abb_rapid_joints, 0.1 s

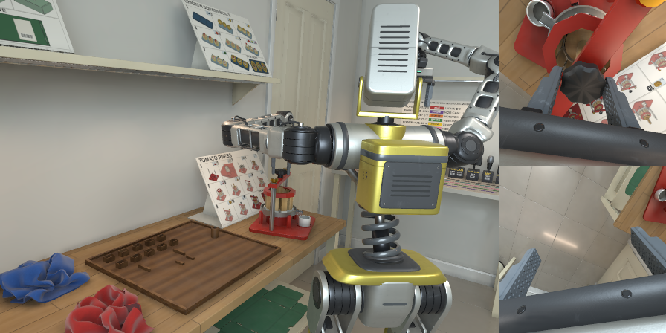R joints -22 143 53 83 -42 108 -144, 379 -244 517, 0 0 -100, 0 100 0, 110. L joints 89 37 -81 84 -92 98 -135, 509 190 227, 0 0 -100, 3 100 0, 49. Torso joints 464. Base. Camera -881 429 522, 98 -8 -20, -7 -100 4
T_ROB_R: MoveAbsJ [-21.8,142.6,53.0,83.0,-42.1,108.3,-144.2], vmax, fine, tool0;
T_ROB_R: g_MoveTo 110.0;
T_ROB_L: MoveAbsJ [89.0,37.0,-81.4,84.2,-91.7,97.8,-134.7], vmax, fine, tool0;
T_ROB_L: g_MoveTo 49.1;
Set_torso [464.0];
Set_base [0.0,0.0,0.0];

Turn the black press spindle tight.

T_ROB_L: MoveAbsJ [89.0,37.0,-81.4,84.2,-91.7,97.8,-137.2], vmax, fine, tool0;
T_ROB_L: g_MoveTo 37.6;
